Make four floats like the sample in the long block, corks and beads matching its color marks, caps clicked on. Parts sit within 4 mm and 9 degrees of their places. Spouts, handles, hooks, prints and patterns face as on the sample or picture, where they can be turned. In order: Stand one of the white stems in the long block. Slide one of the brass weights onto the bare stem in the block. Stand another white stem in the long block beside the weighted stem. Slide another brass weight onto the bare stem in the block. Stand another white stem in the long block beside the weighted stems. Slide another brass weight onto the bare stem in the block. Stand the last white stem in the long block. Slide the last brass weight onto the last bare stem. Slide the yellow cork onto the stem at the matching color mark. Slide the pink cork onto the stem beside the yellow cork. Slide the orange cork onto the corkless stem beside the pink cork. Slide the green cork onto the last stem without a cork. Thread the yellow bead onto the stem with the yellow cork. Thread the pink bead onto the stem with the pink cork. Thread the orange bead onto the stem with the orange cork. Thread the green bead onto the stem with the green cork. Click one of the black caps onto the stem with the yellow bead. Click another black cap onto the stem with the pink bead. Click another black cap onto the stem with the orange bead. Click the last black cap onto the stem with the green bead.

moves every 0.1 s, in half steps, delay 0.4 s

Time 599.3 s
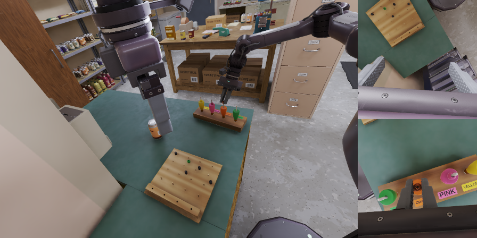C540 R536634424462587468436500576013e626549411 L480545307500600500539500408110e540478247

R502502498e490494504
R501500496
hold
hold
R502498498
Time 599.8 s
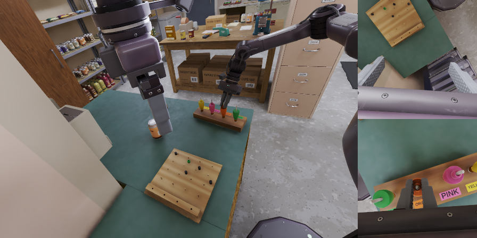C540 R536640424462587468436500577013e625550412 L480545307500600500539500408110e540478247

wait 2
R499478494
R494460489
R482456474
R467466459500498500500
R450488441
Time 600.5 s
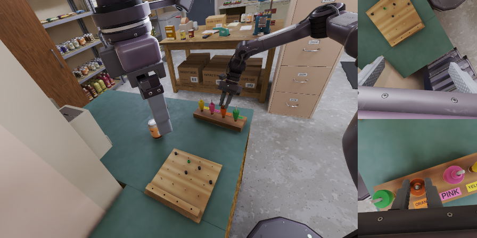C540 R536640424462587468436500577024e624550412 L480545307500600500539500408110e540479247

R438508427500496500500
R435524421
R435530423500498502500
R437530423500498502500
R437528423502496500500
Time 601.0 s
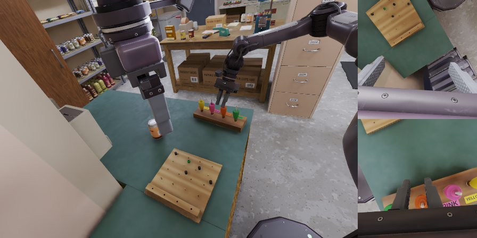C540 R529632416462587467435500576024e623549412 L480545307500600500539500408110e540479247

R437528421
R437530423500498502500e424514492
R437530423500498502500
R438528425500496500500
R438532425
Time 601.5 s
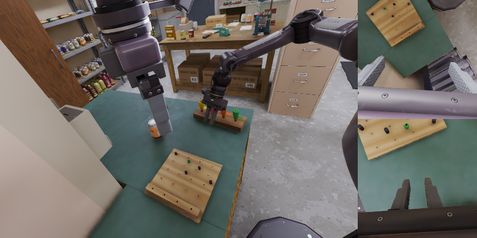C540 R511640395463587466432500574024e607552413 L480545307500600500539500408110e540479247

R438534425500498502500
R447538431500498502500
R457538444
R472532464
R487526482502498500500
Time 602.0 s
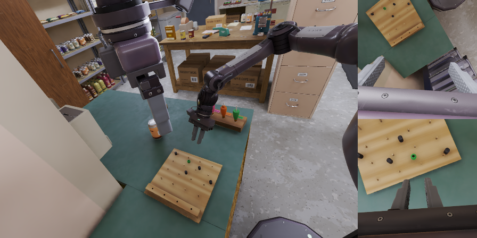C540 R493649374465587465430500572024e586558408 L480545307500600500539500408110e540478247

R497516492
R499508496500500502500
R502504498
hold
hold
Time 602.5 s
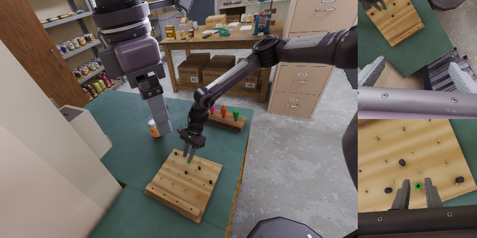C540 R482659361465587465429500571024e573564401 L480545307500600500539500408110e540478247

hold
R502508498
R502518498
R502522498
R500518498500500500500
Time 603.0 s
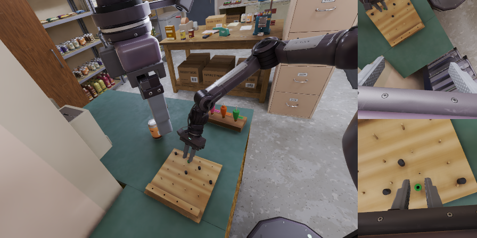C540 R482661361464586465429500571024e572565400 L480545307500600500539500408110e540478247

R502512498
R502506498
hold
hold
R502498498500500500476
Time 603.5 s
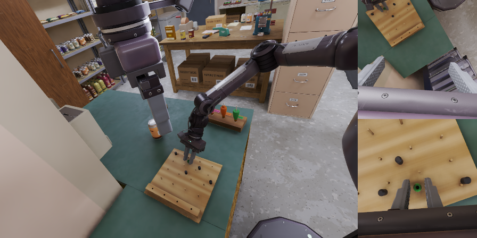C540 R482666361465587465429500571024e571567399 L480545307500600500539500408110e540478247

hold
hold
hold
hold
hold
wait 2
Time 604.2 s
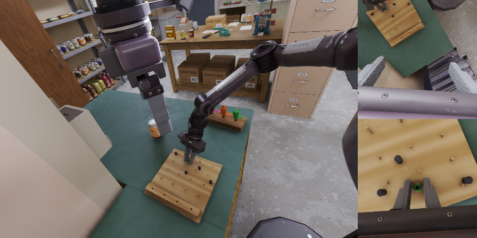C540 R482666361465587464429500571014e571568399 L480545307500600500539500408110e540478247

R504478499
R509456503
R527438516500504500500
R547428529500506500500
R563434541500506500500
R572444549500508500500
R577456555500510500500
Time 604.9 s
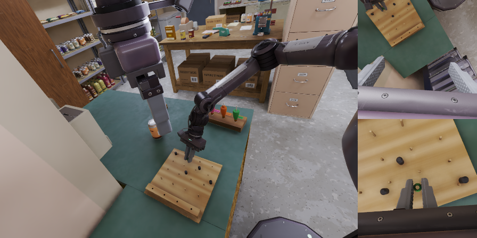C540 R482662361464586465429500571013e573566400 L480545307500600500539500408110e540478247

R579464554500510498500
R579468554500510498500
R581470554500510500500
R584470556500510500500
R582470556500510500500
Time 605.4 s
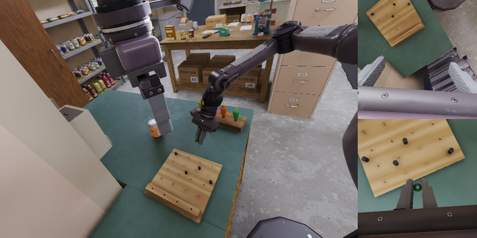C540 R500646374461586468435499576013e595557411 L480545307500600500539500408110e540478247

R582470556500510500500
R582470556500510498500
R580468556500510498500
R582470556500510500500
R582470556500510500500e568494469
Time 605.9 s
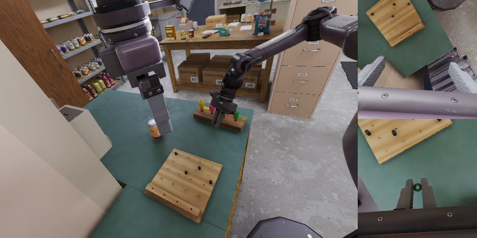C540 R522637390458586472443499582013e622551412 L480545307500600500539500408110e540478247

R580472556500510500500
R568478550500510500500
R557486542500508500500
R532498525500506498500
R507508509
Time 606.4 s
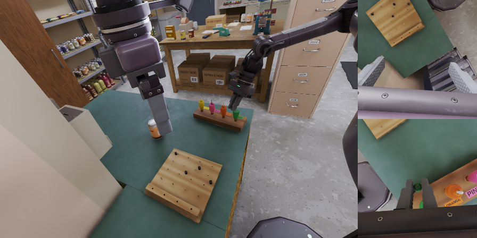C540 R544629407456587476451500587013e645547405 L480545307500600500539500408110e540478247

R494510499
R493506497
R497502496
hold
hold
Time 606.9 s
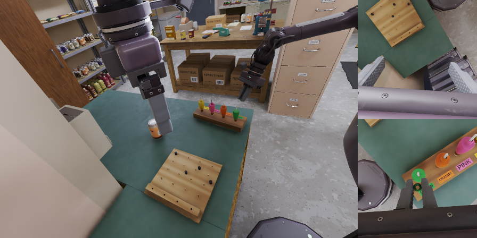C540 R556627417455587478457500590013e653546400 L480545307500600500539500408110e540479247

hold
R489498492
R477500485
R476502486
R482504489
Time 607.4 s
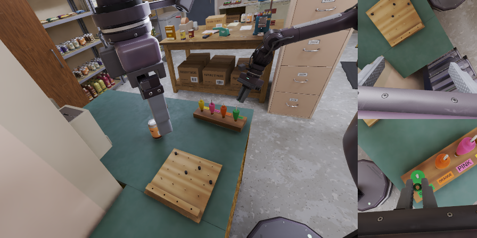C540 R555628417455587479457500590013e652546400 L480545307500600500539500408110e540479247

R493506491500502502500
R499508494
R502510498
R502512498
R500520498
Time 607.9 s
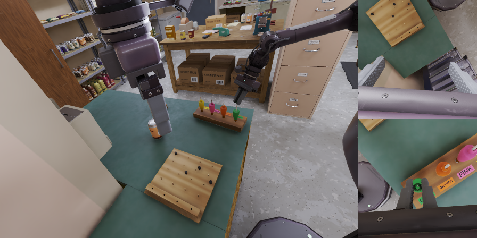C540 R550629415455587479457500590013e649546402 L480545307500600500539500408110e540479247

R500526498
R502528498
R501524496
R501516496
R502508498502500500511
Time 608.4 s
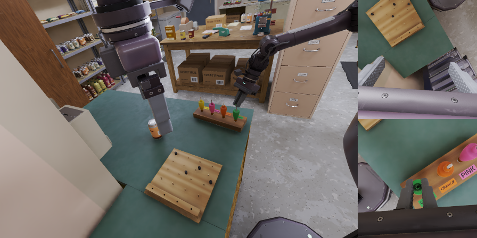C540 R550633414454586479458500591013e648546403 L480545307500600500539500408110e540479247

R502502498
hold
hold
hold
hold
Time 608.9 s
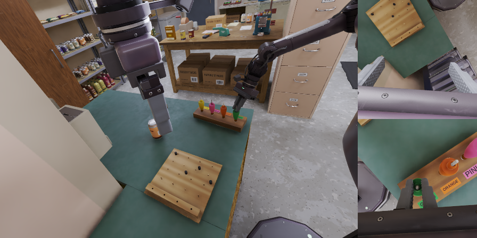C540 R550639414454587479458500591013e646547404 L480545307500600500539500408110e540479247

R502478498
R497458494
R483454482500498500500
R468462466
R447484447500498500500
R431506434500498500500
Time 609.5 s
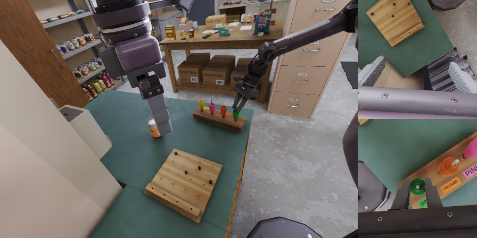C540 R550638414455587479458500591024e647547404 L480545307500600500539500408110e540479247

R422518427500498500500
R422524425500498500500
R426528425500496500500
R426526426e408512520 Le497502509
R426526426500498502500
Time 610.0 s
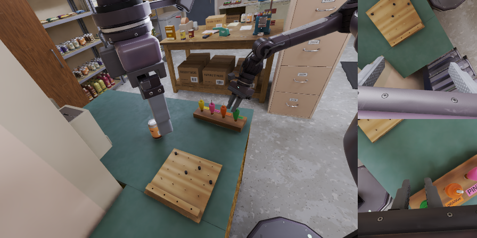C540 R539632404455587478457500590024e641547407 L480545307500600500539500408110e540479247

R424524429500498502500
R426528426500498500500
R424526427500498500500
R426528426500496500500
R426528426
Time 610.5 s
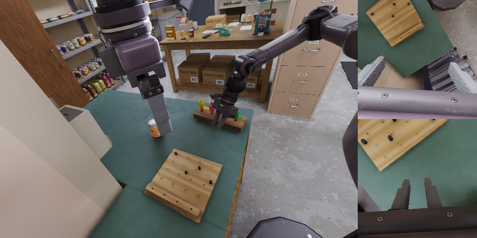C540 R517639384455587477454500589024e617551413 L480545307500600500539500408110e540479247

R424526427500498502500e400522467
R426528428502498502500
R433532435
R445538444500498500500
R462534461
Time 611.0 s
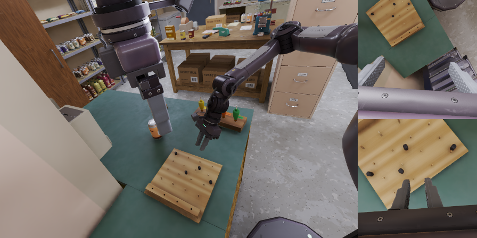C540 R496648364457587476452501588024e589558409 L480545307500600500539500408110e540478247

R481526479
R495518493
R502510498
R502504498
hold
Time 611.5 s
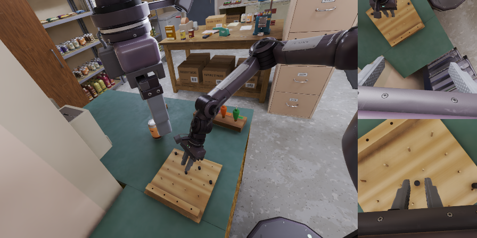C540 R479657348457587475450500587024e569565398 L480545306500600500539500408110e540479247

hold
hold
R502508500
R504518499
R504522497
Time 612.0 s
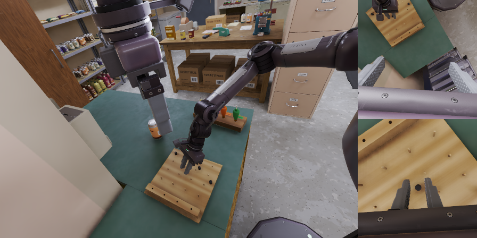C540 R478661347457587475450500587024e567567396 L480545307500600500539500408110e540479247

R502518498
R502512498
R502506498
hold
hold
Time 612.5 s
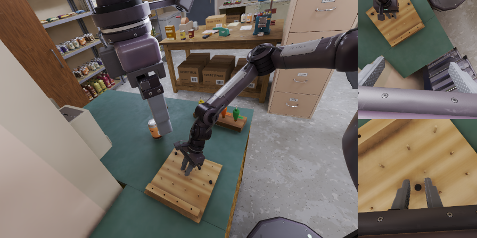C540 R478665347457587475450500587024e567569396 L480545307500600500539500408110e540479247

R502498500500498500476
hold
hold
hold
hold
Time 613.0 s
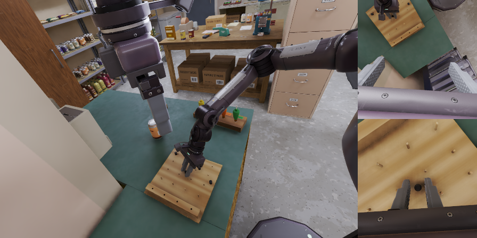C540 R478666347457587475450500587024e567570395 L480545307500600500539500408110e540479247

hold
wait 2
R505482505
R509462519
R520450548
R530450574
